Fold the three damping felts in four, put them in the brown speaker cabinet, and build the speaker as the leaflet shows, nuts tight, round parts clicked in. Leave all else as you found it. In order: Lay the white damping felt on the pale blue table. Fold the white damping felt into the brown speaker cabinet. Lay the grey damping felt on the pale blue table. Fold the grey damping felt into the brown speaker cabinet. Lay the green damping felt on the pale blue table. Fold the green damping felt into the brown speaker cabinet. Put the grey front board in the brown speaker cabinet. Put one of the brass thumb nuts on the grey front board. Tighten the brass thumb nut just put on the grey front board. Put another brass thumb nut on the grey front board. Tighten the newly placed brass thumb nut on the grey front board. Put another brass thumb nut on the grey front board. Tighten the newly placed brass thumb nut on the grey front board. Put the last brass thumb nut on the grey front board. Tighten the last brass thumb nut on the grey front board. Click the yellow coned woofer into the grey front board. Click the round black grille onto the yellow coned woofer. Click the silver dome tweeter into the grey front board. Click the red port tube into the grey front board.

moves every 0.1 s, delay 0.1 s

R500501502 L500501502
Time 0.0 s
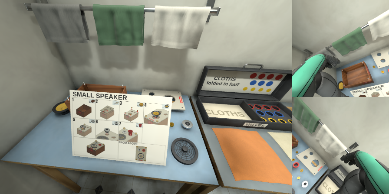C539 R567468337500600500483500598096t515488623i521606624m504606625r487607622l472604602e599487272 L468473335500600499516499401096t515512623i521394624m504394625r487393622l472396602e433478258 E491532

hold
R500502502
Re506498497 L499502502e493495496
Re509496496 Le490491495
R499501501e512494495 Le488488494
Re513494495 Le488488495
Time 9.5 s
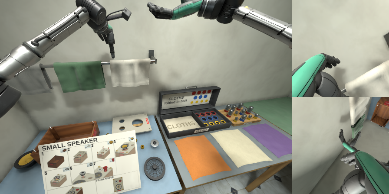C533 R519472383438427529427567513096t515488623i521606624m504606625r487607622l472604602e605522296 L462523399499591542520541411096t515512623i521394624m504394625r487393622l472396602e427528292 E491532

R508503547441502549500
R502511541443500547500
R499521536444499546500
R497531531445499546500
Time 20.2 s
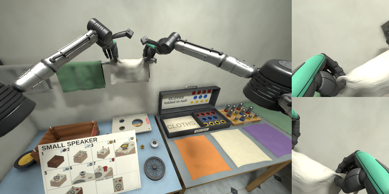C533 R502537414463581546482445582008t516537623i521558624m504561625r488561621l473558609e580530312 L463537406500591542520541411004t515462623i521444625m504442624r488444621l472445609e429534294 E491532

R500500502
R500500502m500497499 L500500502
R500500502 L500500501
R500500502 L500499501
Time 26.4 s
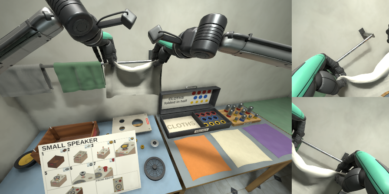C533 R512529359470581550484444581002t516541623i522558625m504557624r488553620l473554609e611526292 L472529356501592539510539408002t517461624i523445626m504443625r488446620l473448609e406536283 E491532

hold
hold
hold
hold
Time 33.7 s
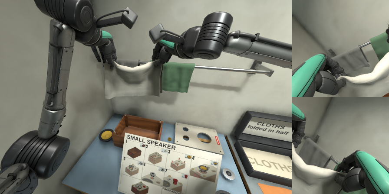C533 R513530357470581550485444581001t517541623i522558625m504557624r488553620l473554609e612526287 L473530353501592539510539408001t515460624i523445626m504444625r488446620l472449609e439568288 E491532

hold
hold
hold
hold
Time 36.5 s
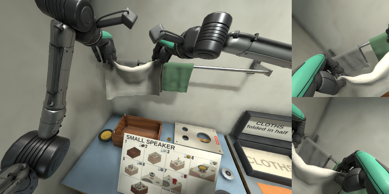C533 R513530357469581550485444581001t517541623i522558625m504557624r488553620l473554609e612526288 L473530354501592539510539408001t515460624i523445626m504444625r488446620l472449609e439568288 E491532

hold
E501501
E508516
E520542
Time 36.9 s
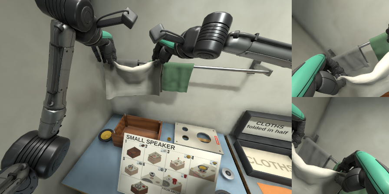C534 R513530357470581550485444582001t517541623i522558625m504557624r488553620l473554609e612526287 L473530354501592539510539408001t515460624i523445626m504444625r488446620l472449609e439568288 E491532

E532566
E535573
E527556
hold
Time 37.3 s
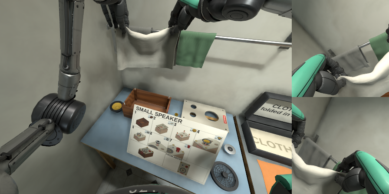C547 R528525357476581553495444583001t517541623i522558625m504557624r488553620l473554609e618521276 L487525358505592539499539408001t515460624i523445626m504444625r488446620l472449609e446563298 E498546

hold
hold
hold
hold
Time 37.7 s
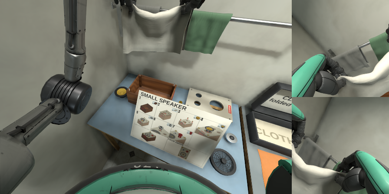C552 R532524357477581554498444583001t517541623i522558625m504557624r488553620l473554609e620520273 L492524360507592538496539408001t515460624i523445626m504444625r488446620l472449609e449562300 E500550

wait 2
B501506508
B503517525
hold
R500502502 L500502502
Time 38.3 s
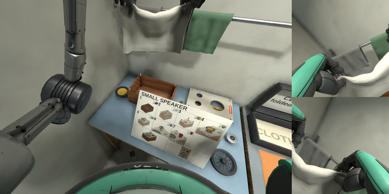C552 R532523356478581554498444583001t517541623i522558625m504557624r488553620l473554609e620520273 L492523359507592539496539408001t515460624i523445626m504444625r488446620l472449609e449562300 E500550

hold
hold
hold
hold
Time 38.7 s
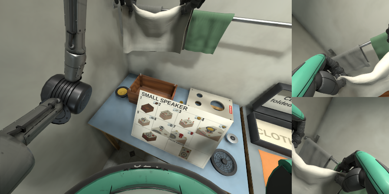C552 R533524357478581554498444583001t517541623i522558625m504557624r488553620l473554609e620520273 L492524360507592538496539408001t515460624i523445626m504444625r488446620l472449609e449562300 E500550

hold
hold
hold
hold
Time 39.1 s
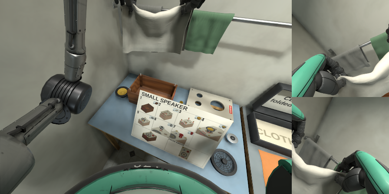C552 R533524357478581554498444583001t517541623i522558625m504557624r488553620l473554609e620520273 L492524360507592538496539408001t515460624i523445626m504444625r488446620l472449609e449562300 E500550

hold
hold
hold
hold
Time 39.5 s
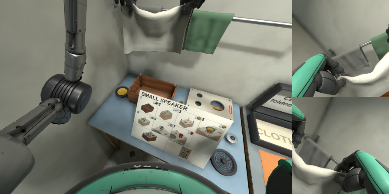C552 R533524357478581554497444583001t517541623i522558625m504557624r488553620l473554609e620520273 L492524360507592538496539408001t515460624i523445626m504444625r488446620l472449609e449562300 E500550

hold
hold
hold
hold
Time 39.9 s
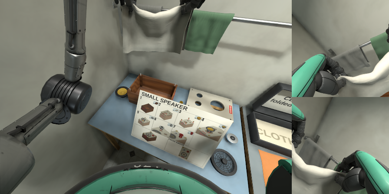C552 R533524357478581554498444583001t517541623i522558625m504557624r488553620l473554609e620520273 L492524360507592538496539408001t515460624i523445626m504444625r488446620l472449609e449562300 E500550

hold
hold
hold
B494504500
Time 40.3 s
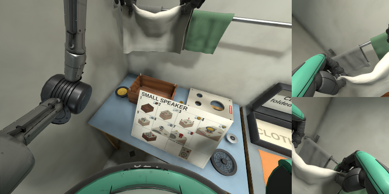C552 R533524357478581554498444583001t517541623i522558625m504557624r488553620l473554609e620520273 L492524360507592538496539408001t515460624i523445626m504444625r488446620l472449609e449562300 E500550

B485511500
B476517500
B475518500
B481513500
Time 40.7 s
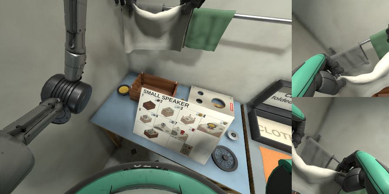C552 R532524357477581554498445583001t517541623i522558625m504557624r488553620l473554609e620519273 L492524360507592538496538408001t515460624i523445626m504444625r488446620l472449609e449562300 E500550

hold
hold
hold
hold
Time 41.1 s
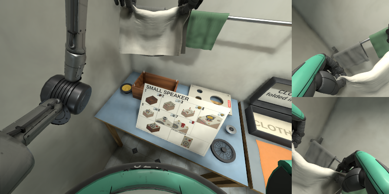C551 R532523360477581555498444583001t517541623i522558625m504557624r488553620l473554609e616520280 L491523363507592539496540408001t515460624i523445626m504443625r488446620l472449609e447562306 E500550

hold
hold
hold
hold
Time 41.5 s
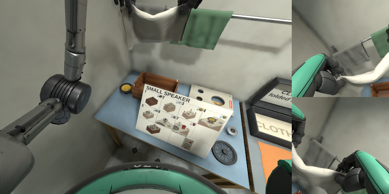C551 R532523360478581554497444583001t517541623i522558625m504557624r488553620l473554609e618520279 L491523363507592539496539408001t515460624i523445626m504443625r488446620l472449609e448562304 E500550

hold
hold
B500500500
hold
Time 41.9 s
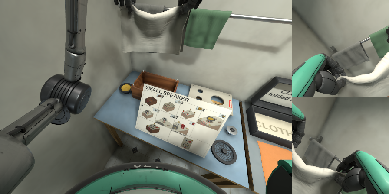C551 R531524360477581554498444583001t517541623i522558625m504557624r488553620l473554609e616520278 L491524363507592538496539408001t515460624i523445626m504443625r488446620l472449609e446562303 E500550

L497500498
hold
hold
hold
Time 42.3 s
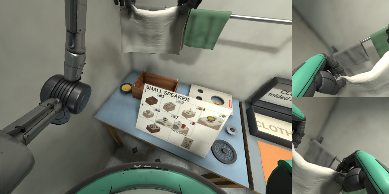C551 R531523360477581554498444583001t517541623i522558625m504557624r488553620l473554609e617520280 L491523363507592539496539408001t515460624i523445626m504443625r488446620l472449609e447562305 E500550

hold
hold
hold
hold
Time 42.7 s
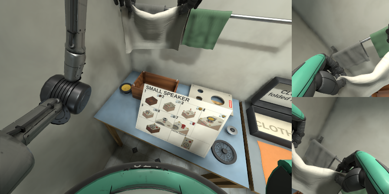C551 R531524360477581554498444583001t517541623i522558625m504557624r488553620l473554609e617520279 L491524363507592538496539408001t515460624i523445626m504443625r488446620l472449609e447562304 E500550

hold
hold
hold
hold
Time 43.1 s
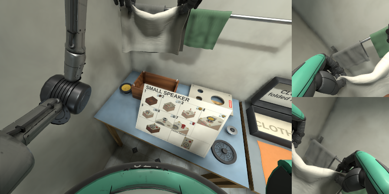C551 R531524360477581554498444583001t517541623i522558625m504557624r488553620l473554609e616520279 L491524363507592539496539408001t515460624i523445626m504443625r488446620l472449609e447562304 E500550

hold
hold
hold
hold
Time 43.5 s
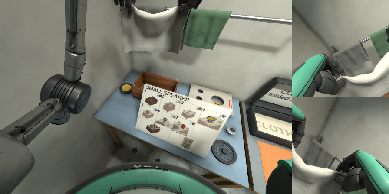C551 R531524360477581554498444583001t517541623i522558625m504557624r488553620l473554609e617520279 L491524363507592539496539408001t515460624i523445626m504443625r488446620l472449609e447562304 E500550

hold
hold
hold
hold
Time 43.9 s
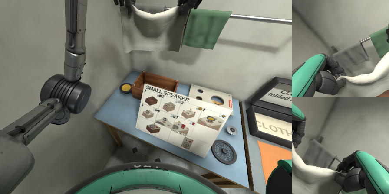C551 R531524360477581554498444583001t517541623i522558625m504557624r488553620l473554609e617520279 L491524363507592539496539408001t515460624i523445626m504443625r488446620l472449609e447562304 E500550

hold
hold
hold
hold
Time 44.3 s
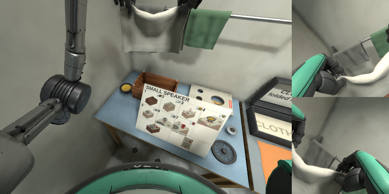C551 R531524360477581554498444583001t517541623i522558625m504557624r488553620l473554609e617520279 L491524363507592539496539408001t515460624i523445626m504443625r488446620l472449609e447562304 E500550

hold
hold
hold
hold
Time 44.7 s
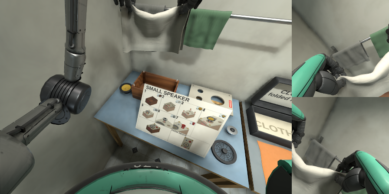C551 R531524360477581554498444583001t517541623i522558625m504557624r488553620l473554609e617520279 L491524363507592539496539408001t515460624i523445626m504443625r488446620l472449609e447562304 E500550

hold
hold
hold
hold
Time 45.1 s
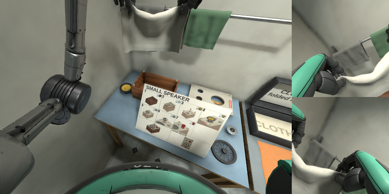C551 R531524360477581554498444583001t517541623i522558625m504557624r488553620l473554609e617520279 L491524363507592539496539408001t515460624i523445626m504443625r488446620l472449609e447562304 E500550

hold
hold
hold
hold
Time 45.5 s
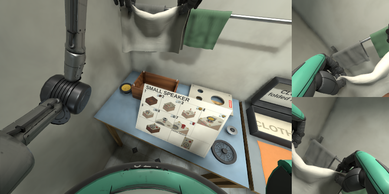C551 R531524360477581554498444583001t517541623i522558625m504557624r488553620l473554609e617520279 L491524363507592539496539408001t515460624i523445626m504443625r488446620l472449609e447562304 E500550

hold
hold
hold
hold
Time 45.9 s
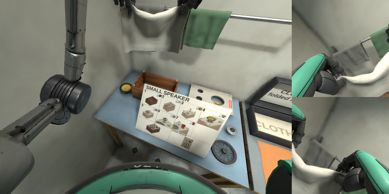C551 R531524360477581554498444583001t517541623i522558625m504557624r488553620l473554609e617520279 L491524363507592539496539408001t515460624i523445626m504443625r488446620l472449609e447562304 E500550

hold
hold
hold
hold
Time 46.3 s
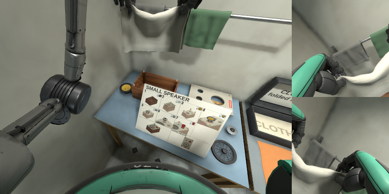C551 R531524360477581554498444583001t517541623i522558625m504557624r488553620l473554609e617520279 L491524363507592539496539408001t515460624i523445626m504443625r488446620l472449609e447562304 E500550

hold
B500501501
B503505511
B508514528
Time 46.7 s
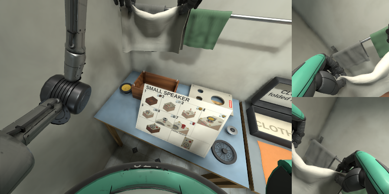C551 R531524360477581554498444583001t517541623i522558625m504557624r488553620l473554609e616520279 L491524363507592539496539408001t515460624i523445626m504443625r488446620l472449609e447562304 E500550

B512523546
B515530556
B516531558
B516526554
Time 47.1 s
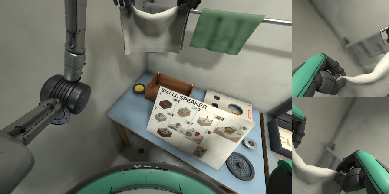C551 R531524360477581554498444583001t517541623i522558625m504556624r488553620l473554609e618520276 L490524363506592538496539408001t515460623i523445626m504443625r488446620l472449609e448563304 E500550

B512517540
B507507519
hold
hold
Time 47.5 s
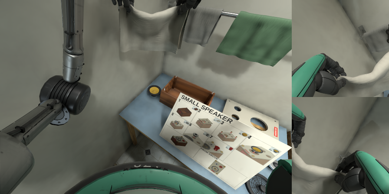C552 R530524358478582554497445583001t517541623i522558625m504556624r488553620l473554609e617519275 L490524361508592538496538408001t515460623i523445626m504443625r488446620l472449609e447563300 E500550

hold
hold
hold
hold
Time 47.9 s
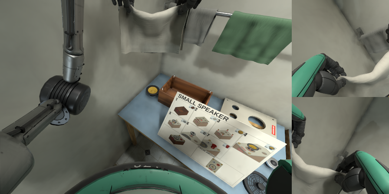C551 R530524358477581554498444583001t517541623i522558625m504556624r488553620l473554609e615519277 L490524361507592539496539408001t515460623i523445626m504443626r488446620l472449609e444563302 E500550

hold
hold
hold
hold
